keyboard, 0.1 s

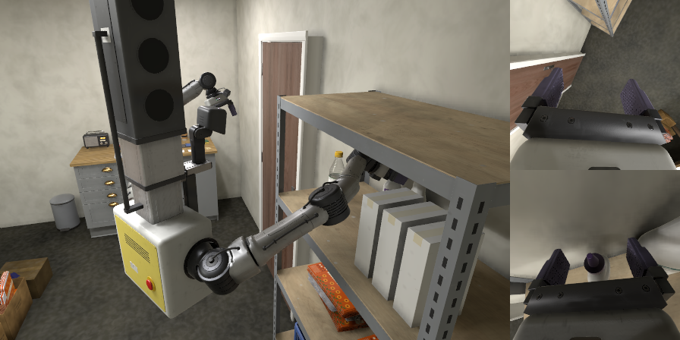R 544 487 1161, 90 42 8, 9 0 -100, 94. L -141 322 1445, 40 91 -10, -80 29 -53, 94. Base. Camera 631, 0 37 93, 100 1 0

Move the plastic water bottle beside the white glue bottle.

R> a8 r1 s1
